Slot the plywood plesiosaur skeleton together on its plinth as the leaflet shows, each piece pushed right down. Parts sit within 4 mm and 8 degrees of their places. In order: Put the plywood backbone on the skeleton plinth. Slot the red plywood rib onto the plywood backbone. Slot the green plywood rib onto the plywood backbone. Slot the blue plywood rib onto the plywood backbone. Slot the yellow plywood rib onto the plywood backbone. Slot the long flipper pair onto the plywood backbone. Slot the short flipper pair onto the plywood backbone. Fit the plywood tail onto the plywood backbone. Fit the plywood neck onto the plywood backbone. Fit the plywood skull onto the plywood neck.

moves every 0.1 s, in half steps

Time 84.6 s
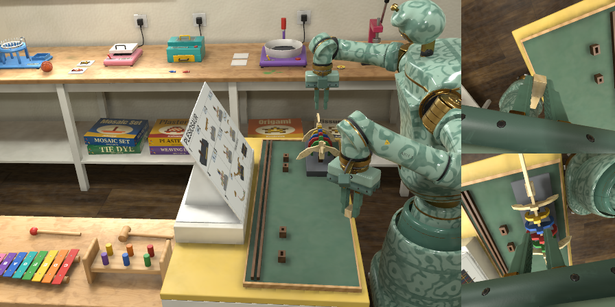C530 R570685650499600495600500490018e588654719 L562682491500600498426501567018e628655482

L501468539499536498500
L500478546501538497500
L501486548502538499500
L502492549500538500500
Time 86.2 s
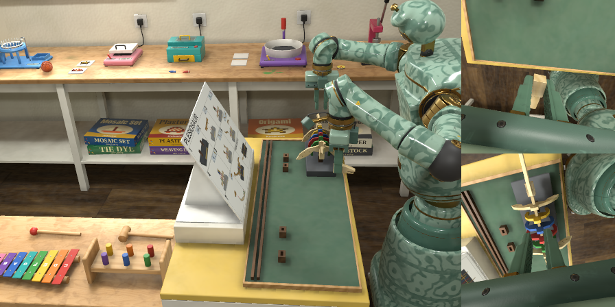C530 R570685650499600495600500490018e588654719 L562678533501600499527501596018e612646487

L503498551500538500500
L503500551501538502500
L502500549503538501500
L502498549502538499500
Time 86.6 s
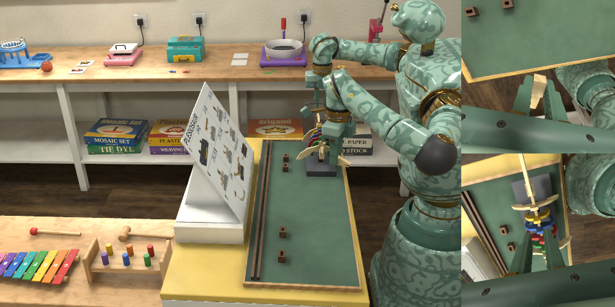C530 R570685650499600495600500490018e588654719 L562678544500600499553501585018e606644490

L502498549500538500500
L501500552500536500500e465486524
L501500552502536499500e466486523
L503498551502538499500
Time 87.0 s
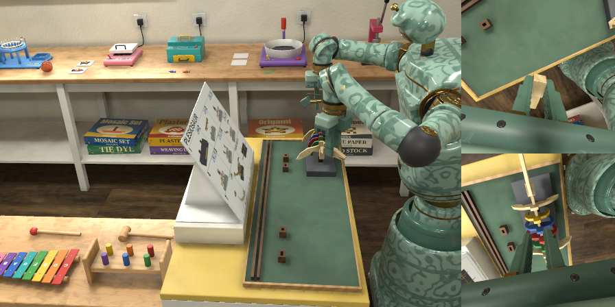C530 R570685650499600495600500490018e588654719 L562678555501600499574500567018e598641495

L502498549502538499500
L502498549501538502500
L502500549501538502500
L503500551500538500500
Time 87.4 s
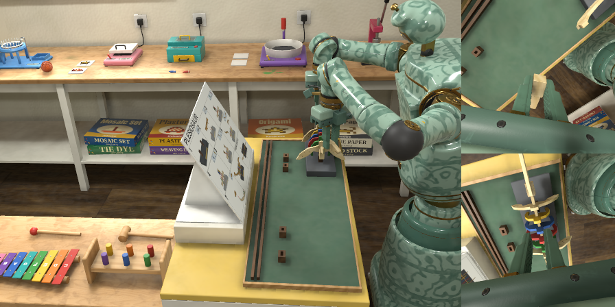C530 R570685650499600495600500490018e588654719 L562678565500600499590501543018e591640501

L503498551502536499500
L501498552502536499500
L502500549502538499500
L503502551500538500500
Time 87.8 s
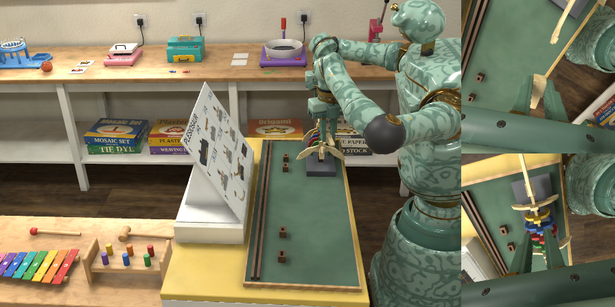C530 R570685650499600495600500490018e588654719 L562678576501600499599500517018e583639509

L503502551501538502500
L501506552501536502500
L502510549502532499500
L502516534502520499500
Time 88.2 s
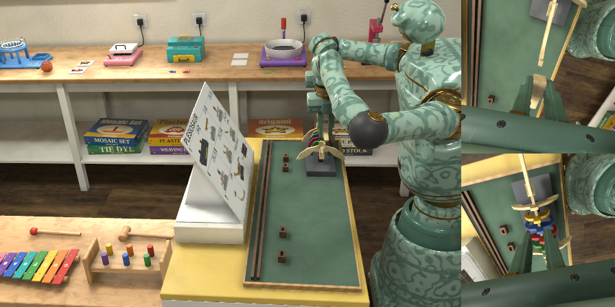C530 R570685650499600495600500490018e588654719 L562680587500600499600500492018e575641518

L501518517500510500500
L502512506
hold
L502500499
hold
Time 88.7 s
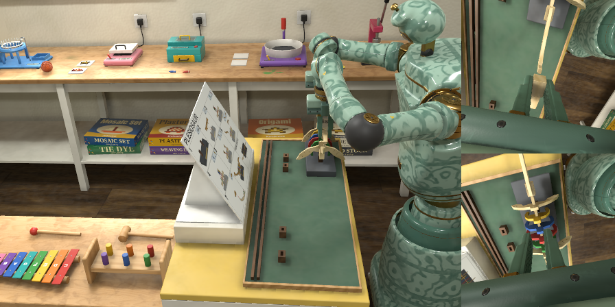C530 R570685650499600495600500490018e588654719 L562682588500600499599500490018e574643520

hold
hold
L502508504504500500500
L502516506507500501500
L502520506507498501500
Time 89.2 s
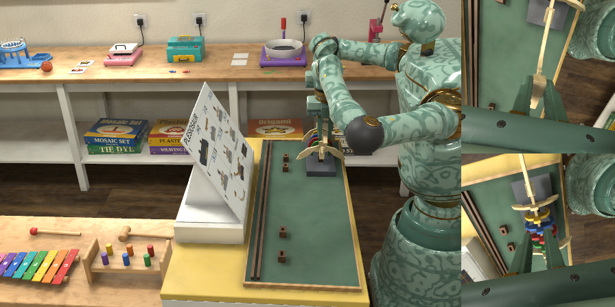C530 R570685650499600495600500490018e588654719 L562684589500600501599500490018e574645519

L505518507506498499500
L504514505504500500500
L501510502
L500510500
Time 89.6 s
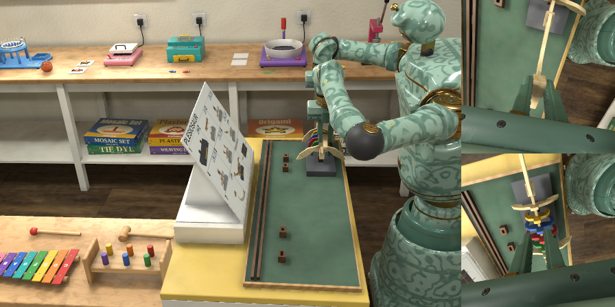C530 R570685650499600495600500490018e588654719 L562687590500600505600501490018e574649518

L500510500
L503510501
L503510501
L501510502
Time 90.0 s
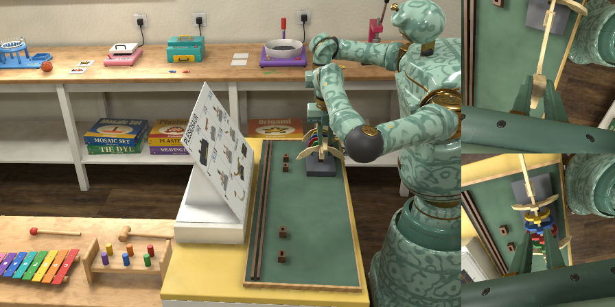C530 R570685650499600495600500490018e588654719 L562690590500600505600501490018e574651518

L501508502
L501506502
L503504501
L503502501
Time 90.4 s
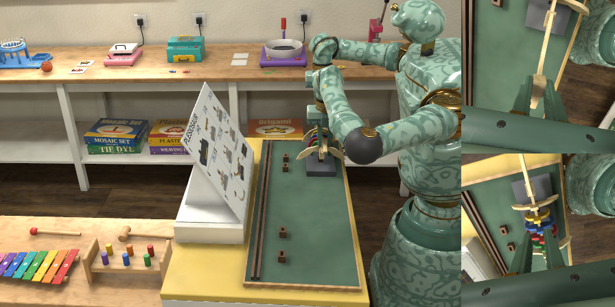C530 R570685650499600495600500490018e588654719 L562691590500600504600501490018e574652518

hold
hold
L501500502500500500512
hold
hold
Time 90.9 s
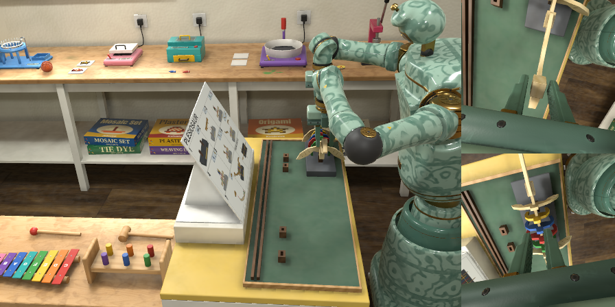C530 R570685650499600495600500490018e588654719 L562692591500600504600501490030e574652518

hold
L502490499
L501472497
L495458493
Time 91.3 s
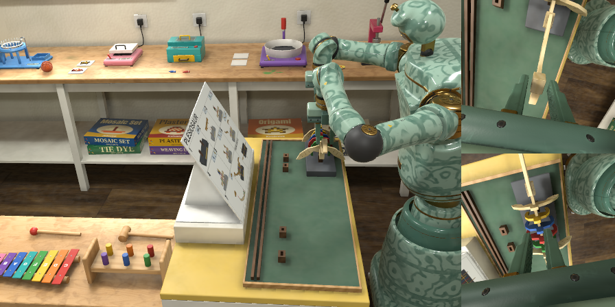C530 R570685650499600495600500490018e588654719 L562688590500600505600501490030e574650518

L487454486498500501500
L471452473496500502510
L452450455496500500500
L443452444494500501500
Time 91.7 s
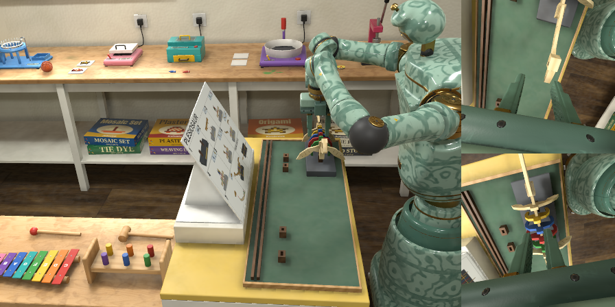C530 R570685650499600494600500490018e588654719 L555678583500600502600500490040e576644517

L443458444494500501500
L454466455
L469476470
L484486483498498501500
